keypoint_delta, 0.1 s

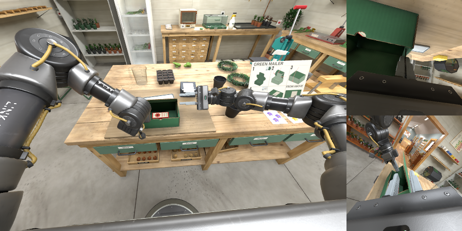R 41 356 433, -100 8 1, -5 -74 67, 28. L -171 458 440, -6 56 82, -100 -1 -7, 2. Base. Camera 586, 0 74 68, 100 0 0

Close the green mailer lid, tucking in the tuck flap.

R478502502499491499500500495 L500500500505501500496500500 B500500500
